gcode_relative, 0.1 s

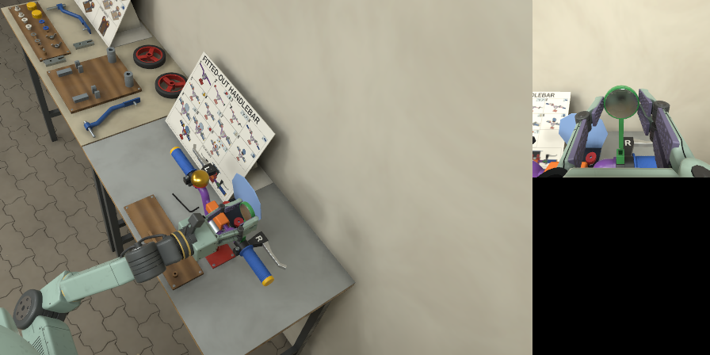R 710 213 339, 100 1 0, 1 -100 0, 54. Base. Camera 304 -256 1263, 44 45 -78, 82 -55 14

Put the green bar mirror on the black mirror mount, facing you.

G91 G1 X-1.1 Y0.9 Z-2.0 A0.0 B0.0 C0.0 S44.6
